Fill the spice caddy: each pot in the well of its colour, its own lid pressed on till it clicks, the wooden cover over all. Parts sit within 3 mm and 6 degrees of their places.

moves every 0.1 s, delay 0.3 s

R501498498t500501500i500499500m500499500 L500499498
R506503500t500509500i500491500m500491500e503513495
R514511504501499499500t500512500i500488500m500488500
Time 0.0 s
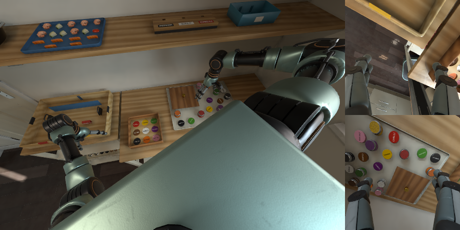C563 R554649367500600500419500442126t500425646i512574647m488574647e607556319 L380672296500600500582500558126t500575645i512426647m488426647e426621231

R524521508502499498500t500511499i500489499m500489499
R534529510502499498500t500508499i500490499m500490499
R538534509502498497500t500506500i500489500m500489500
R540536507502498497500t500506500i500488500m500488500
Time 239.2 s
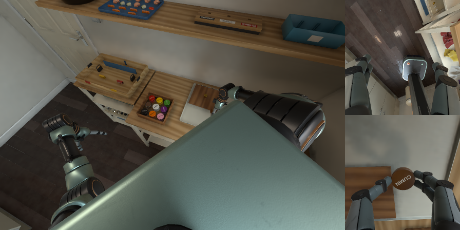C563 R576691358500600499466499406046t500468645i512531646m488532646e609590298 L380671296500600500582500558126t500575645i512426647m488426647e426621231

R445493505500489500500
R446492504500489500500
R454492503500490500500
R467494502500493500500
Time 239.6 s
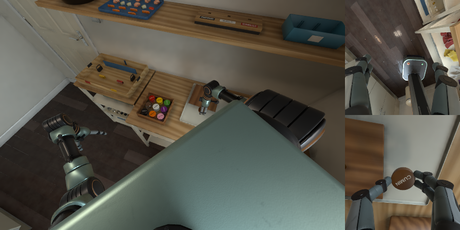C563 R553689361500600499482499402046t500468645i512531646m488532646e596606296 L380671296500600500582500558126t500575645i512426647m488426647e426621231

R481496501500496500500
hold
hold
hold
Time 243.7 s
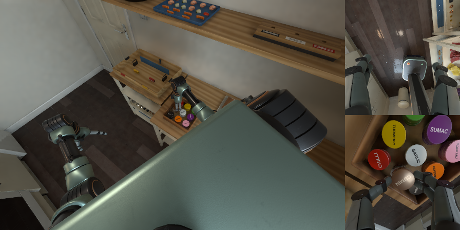C563 R507685366500600499515499401046t500468645i512531646m488532646e549625299 L380672295500600500582500558126t500575645i512426647m488426647e427621231

R501499498
R501500499t500508499i500493499m500493499
R506505502t500513497i500489498m500489498
R510510504t500514497i500488498m500488498
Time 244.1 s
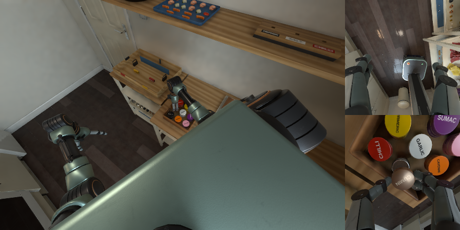C563 R503686367500600499518499402046t500468645i512531646m488532646e545624299 L380671295500600500582500558126t500575645i512426647m488426647e426621231

R509512503t500515496i500488497
R506512502
R502510500
R501507499
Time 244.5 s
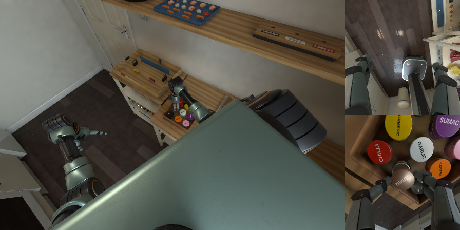C563 R505688368500600499518499402045t500468645i512530646m488531646e546624300 L380672295500600500582500558126t500575645i512426647m488426647e426621231

R500506499
R500505499
R500504499
R501505499
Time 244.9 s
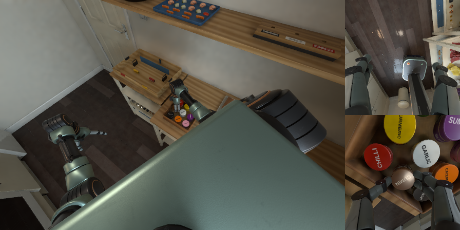C563 R506693368500600499518499402045t500468645i512530646m488531646e546624300 L380671295500600500582500558126t500575645i512426647m488426647e426621231

R501506499
R500506498
R500506498500500500500
hold
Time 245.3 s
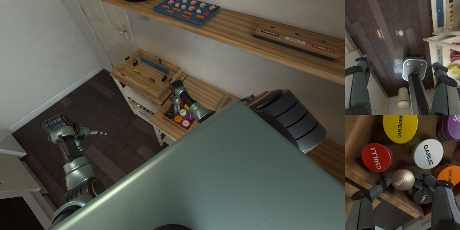C563 R506695369500600499518499402045t500469645i512530646m488531646e545624301 L380671296500600500582500558126t500575645i512426647m488426647e426621231

hold
R501504498t500510498i500491498m500491498
Rt500503500i500497500m500497500
Rt500499500i500501500m500501500
R501503498t500498500i500502500m500502500
Rt500497500i500503500m500503500
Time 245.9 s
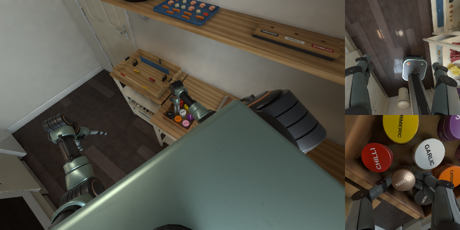C563 R506696369500600500518500402045t500469645i512531646m488532646e545624301 L380672296500600500582500558126t500575645i512426647m488426647e426621232

R500497498m500503500
R500489499m500502500
R502480499t500498500m500501500
R510472499
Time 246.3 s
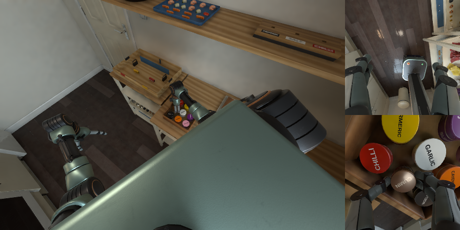C563 R506697368500600499518499402049t500467645i512533646m488534647e545624300 L380671296500600500582500558126t500575645i512426647m488426647e426621231

R521468498i500501500
R535478497500504500500t500499500
R547491496499508500500
R554497496499510500500i500501501
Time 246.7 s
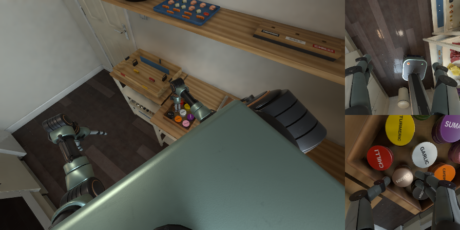C563 R508689368500600500517500402053t500465645i512534646m488535646e549624300 L380672295500600500582500558126t500575645i512426647m488426647e427621231

R553499497500511500500
R553500496500511500500
R551499496500510500500
R552498495500510500500
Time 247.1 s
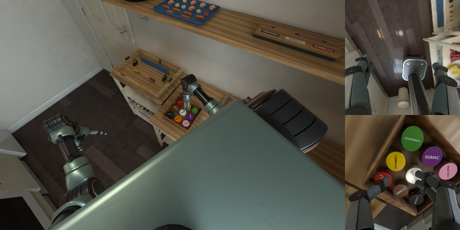C563 R526683367500600499508499400054t500464645i512535646m488535646e567621300 L380671295500600500582500558126t500575645i512426647m488426647e426621231

R553499495500511500500
R552499496500511500500
R552499496500510500500
R553498496500510500500
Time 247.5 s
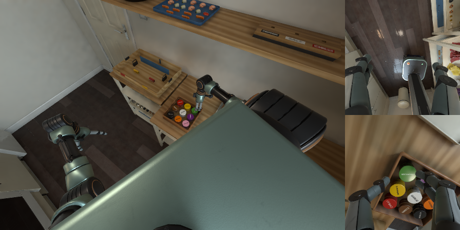C563 R549684366500600499492499400054t500464645i512536647m488535646e590610299 L380671296500600500582500558126t500575645i512426647m488426647e426621231

R552498495500510500500
R552498495500511500500
R552499495500511500500
R553498496500510500500
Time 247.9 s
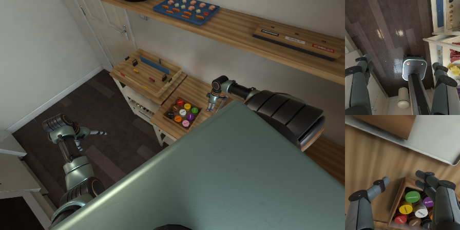C563 R571684365500600499476499403054t500464645i512536647m488535646e605592301 L380671296500600500582500558126t500575645i512426647m488426647e426621231

R552498496500510500500
R551498495500510500500
R552499495500510500500
R552500495500511500500
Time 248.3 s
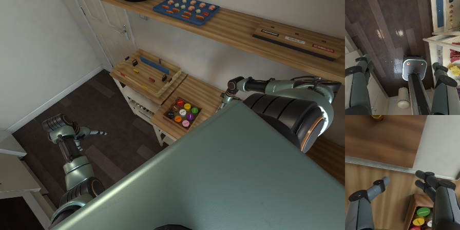C563 R594684363500600499461499408054t500464645i512536647m488535646e612574305 L380671296500600500582500558126t500575645i512426647m488426647e426621231

R550502494500511499500
R538508495500508499500
R524513496500506500500
R510510497
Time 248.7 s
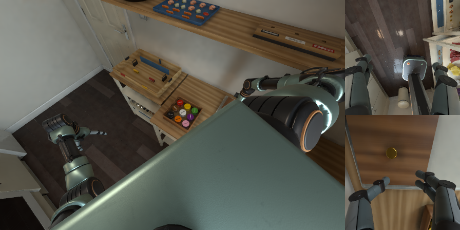C563 R617684362499600499447499415054t500464645i512536647m488535646e614569306 L380671296500600500582500558126t500575645i512426647m488426647e426621231

R502503498500501499500
hold
hold
hold
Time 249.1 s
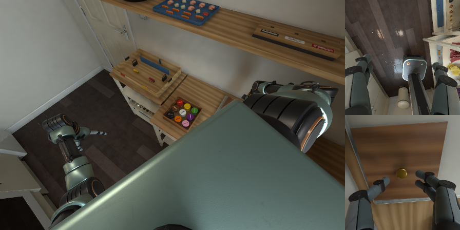C563 R628688361499600499440499420055t500464645i512536647m488535646e612580302 L380671296500600500582500558126t500575645i512426647m488426647e425621231

hold
R502508499501499500500t500505500i500495500m500495500
R502517500502499500500
R500521499i500495500m500495500
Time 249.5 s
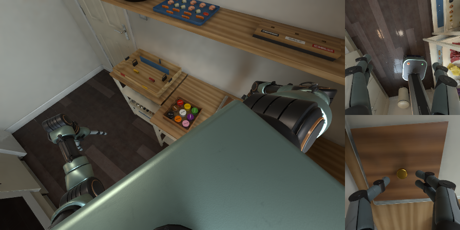C563 R628689361500600499439499421055t500464645i512536647m488535646e612580302 L380671296500600500582500558126t500575645i512426647m488426647e426621231

R500519499t500501500i500498500m500499500
R499515499t500506499i500495499m500495499
R499508498t500502500i500498500m500498500
R500503498t500507499i500494499m500494499
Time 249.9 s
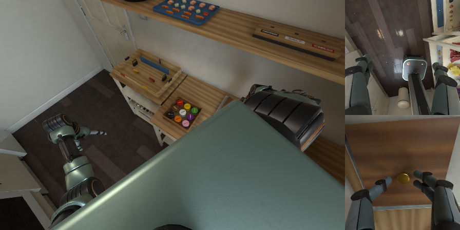C563 R629696362500600500440500420045t500468645i512531647m488531647e608588301 L380671296500600500582500558126t500575645i512426647m488426647e425621231

Rt500499500i500501500m500500501
Rt500498500i500501500
Rt500497501
Rm500502500
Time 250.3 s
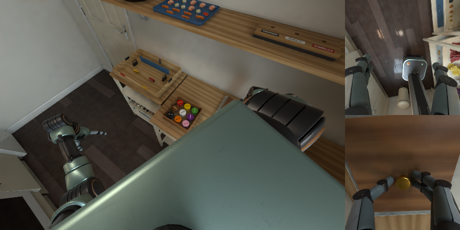C563 R629700362500600500440500420036t500473645i512527646m488527646e603594302 L380671296500600500582500558126t500575645i512426647m488426647e426621231

hold
Rt500507500i500492500m500492500
R499498500t500512500i500489500m500488500
Rt500512500i500488500m500488500
R499499500t500506500i500496500m500496500
Rt500504498i500497499m500496498
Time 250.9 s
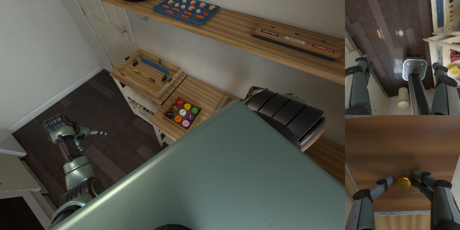C563 R629700362500600500440500420038t500472645i512527646m488527647e603594302 L380671296500600500582500558126t500575645i512426647m488426647e426621231

Rt500511495i500493497m500491496
Rt500517492i500487495m500486494
Rm500487495
Rt500516493i500489496m500486495
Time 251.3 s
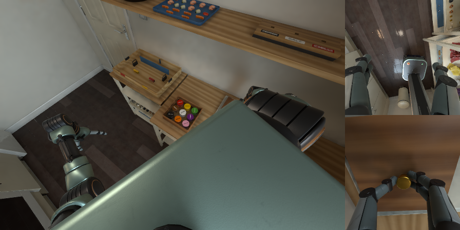C563 R629700362500600500440500420020t500481646i512518646m488518647e603594303 L380671296500600500582500558126t500575645i512426647m488426647e425621231

hold
R500494498
R500490498
R497480500500501500500
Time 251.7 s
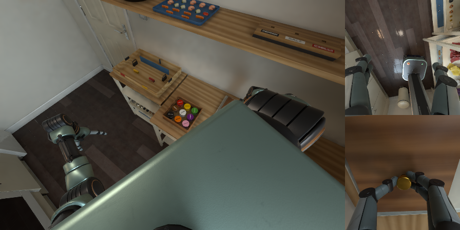C563 R628700362500600500440500420015t500484644i512515645m488516645e603594302 L380671295500600500582500558126t500575645i512426647m488426647e425621231

R489466502500503500500
R480460502500507500500
R471469501500513500500
R466481500500517501500
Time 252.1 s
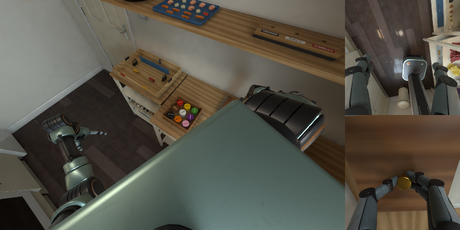C563 R627695362500600501439501421015t500484644i512515645m488516645e606591301 L380671295500600500582500558126t500575645i512426647m488426647e425621230

R465487500500518501500
R465491499499519500500
R464494498499519500500
R464496496500519501500
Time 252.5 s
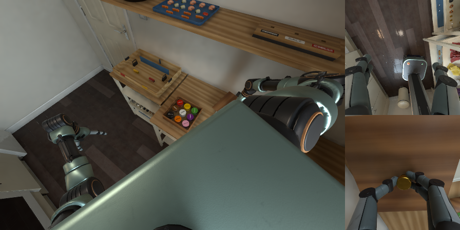C563 R615684364500600501424501435015t500484644i512515645m488516645e613571305 L380671295500600500582500558126t500575645i512426647m488426647e425621231

R464497494500519501500
R464497492500519501500
R465497491500519500500
R465497489500519500500
